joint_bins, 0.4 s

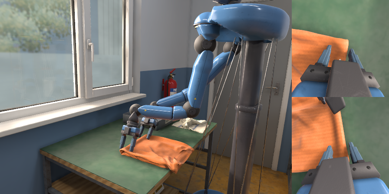R joints -47 35 36 41 -52 -73, 411 313 29, -12 63 -77, 98 18 0, 54. L joints 34 2 91 -23 -83 67, 369 512 28, -8 42 -91, 98 18 0, 58. Torso joints 750. Base. Camera -414 1281 546, 63 -75 -20, -76 -65 2

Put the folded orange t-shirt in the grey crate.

128 130 123 130 131 125 148 128 128 127 128 129 128 156 128 128 128 128
